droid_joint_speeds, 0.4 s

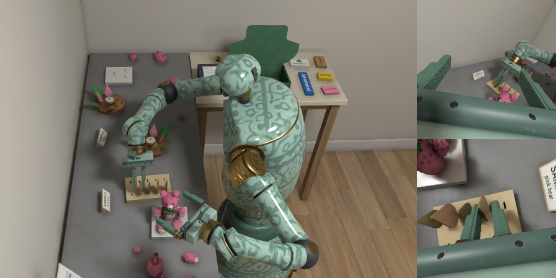R joints 89 3 -78 84 -116 82 -49, 474 151 65, -11 53 -84, 98 20 -1, 18. L joints -45 42 89 129 163 -67 152, 329 424 291, 80 -59 -8, -59 -81 6, 110. Torso joints 220. Base. Camera 276 1243 1363, -3 -72 -69, -100 -3 7

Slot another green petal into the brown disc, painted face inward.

[0.00, 0.00, 0.00, -0.01, 0.00, 0.00, -0.01, 1.00, 0.00, 0.00, 0.00, 0.00, 0.00, 0.00, 0.00, 0.00, 0.000, 0.000, 0.000, 0.000]
